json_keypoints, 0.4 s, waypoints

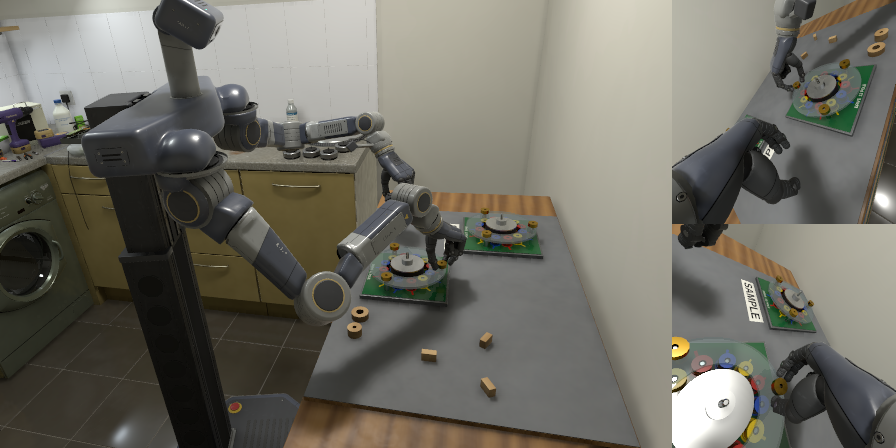R 585 -20 75, 0 -1 -100, 84 55 0, 28, tips 14 25 124, 23 68 125, 6 69 125, -10 41 61, -21 39 55. L 504 223 136, 0 0 -100, -64 77 0, 44, tips 16 -17 124, 23 -76 125, 6 -76 125, -9 -40 66, -21 -39 59. Base. Camera 345 -1016 707, -1 89 -45, 100 -2 -6
{"right": {"points": [584.7, -18.4, 194.7, 565.0, -33.0, 74.7, 605.3, -6.7, 74.6], "thumb": [14.2, 25.3, 124.3], "index": [23.4, 68.2, 125.2], "middle": [6.2, 68.7, 125.2], "ring": [-10.1, 40.6, 61.4], "little": [-21.5, 39.5, 54.6]}, "left": {"points": [504.6, 222.8, 255.7, 483.5, 247.4, 135.7, 524.8, 198.2, 135.6], "thumb": [15.5, -16.8, 124.3], "index": [23.5, -75.9, 125.0], "middle": [5.8, -76.2, 125.3], "ring": [-9.5, -40.5, 65.7], "little": [-21.3, -39.3, 59.4]}, "base": [0.0, 0.0, 0.000]}

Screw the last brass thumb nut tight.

{"right": {"points": [586.1, -19.2, 195.1, 582.0, -43.8, 75.2, 590.7, 3.9, 74.9], "thumb": [14.4, 25.5, 124.3], "index": [23.3, 68.4, 125.2], "middle": [6.1, 68.8, 125.2], "ring": [-10.1, 40.7, 64.5], "little": [-21.1, 38.8, 58.7]}, "left": {"points": [504.9, 222.7, 255.6, 483.7, 247.4, 135.7, 525.0, 198.2, 135.5], "thumb": [15.4, -16.9, 124.3], "index": [23.5, -76.1, 125.0], "middle": [5.8, -76.4, 125.3], "ring": [-9.5, -40.6, 65.6], "little": [-20.8, -39.4, 59.0]}, "base": [-0.1, 0.0, 0.000]}
